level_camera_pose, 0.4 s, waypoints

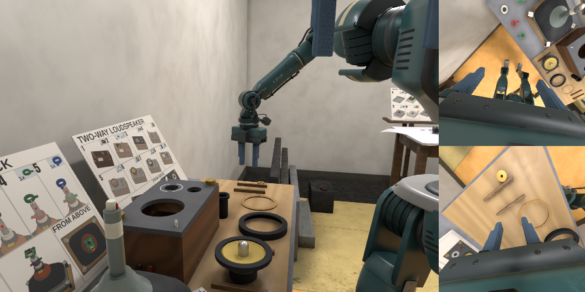R 95 295 1010, -1 100 -1, 80 0 -61, 40. L 131 -27 285, 0 100 0, -38 0 93, 110. Base. Camera 417, 0 23 97, 100 1 0
R524574503499600499580500439040 L533493321500600500462500593110 B500500500

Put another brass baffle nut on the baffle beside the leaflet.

R537590522499600498596500472040
